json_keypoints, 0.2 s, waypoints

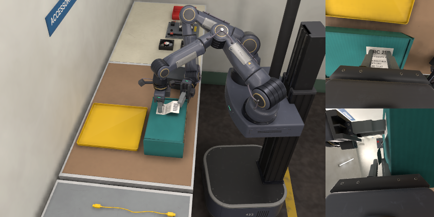R 428 82 122, 36 93 0, 0 0 -100, 11. L 521 93 112, 0 0 -100, -16 -99 0, 38. Base. Camera 551 1307 1199, -2 -74 -67, -100 4 0
{"right": {"points": [384.5, -30.4, 121.6, 427.7, 81.5, 137.1, 427.6, 81.5, 106.0]}, "left": {"points": [520.7, 92.9, 231.9, 516.2, 64.3, 111.8, 525.8, 121.7, 111.9]}, "base": [0.0, 0.0, 0.000]}

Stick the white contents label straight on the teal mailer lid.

{"right": {"points": [386.1, -30.9, 123.7, 429.5, 81.0, 139.8, 429.4, 81.0, 107.3]}, "left": {"points": [521.3, 92.1, 226.7, 516.2, 63.9, 106.6, 525.8, 121.3, 106.8]}}
